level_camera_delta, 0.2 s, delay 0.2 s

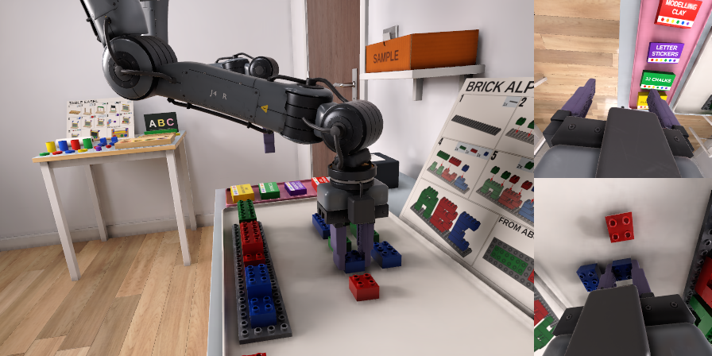R 114 280 475, 0 100 0, -99 0 -14, 30. L -6 182 961, 0 100 0, 0 0 -100, 94. Base. Camera 1062, -2 28 96, 100 7 0

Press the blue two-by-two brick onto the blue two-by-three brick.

R450467478500501500486 L500500500 B500500500
